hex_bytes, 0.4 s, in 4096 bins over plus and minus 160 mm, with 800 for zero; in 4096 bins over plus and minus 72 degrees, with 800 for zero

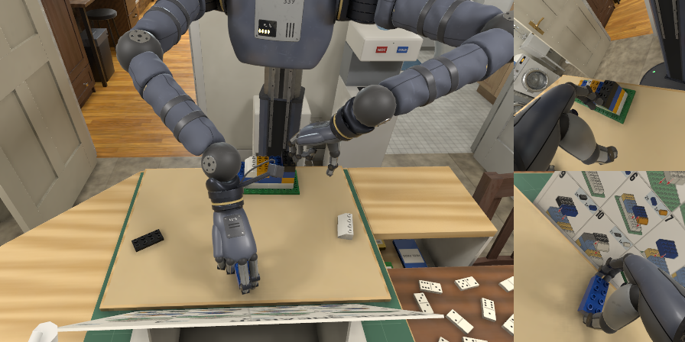R -16 579 381, 0 100 1, 26 1 -96, 57, tips 15 11 125, 23 83 125, 6 83 125, -10 41 58, -21 41 53. L 140 487 605, -1 100 0, 78 0 -62, 71, tips 14 -4 124, 24 -90 125, 6 -90 125, -10 -40 66, -22 -39 58. Base. Camera 618, 1 65 76, 100 -2 0

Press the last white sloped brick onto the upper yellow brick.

A163CB6378018368858F78008008008008008008008008007F48097FC7FC80B7E9789AAB867808805AF941E800800800800800800800800800800800800800800800800800800
